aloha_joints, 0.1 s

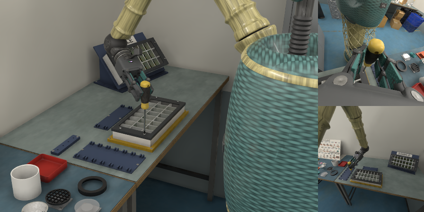R joints 146 17 -15 113 16 -85 14, 499 -316 214, -60 60 -53, 70 72 2, 32. Torso joints 594. Base. Camera 185 1009 790, 17 -89 -42, -98 -20 2
[2.554, 0.300, -0.268, 1.973, 0.283, -1.478, 0.242, 0.29, 0.594, 0.000, 0.000, 0.000]

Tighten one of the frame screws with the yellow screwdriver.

[2.585, 0.323, -0.318, 2.014, 0.374, -1.425, 0.297, 0.00, 0.593, 0.000, 0.000, 0.000]
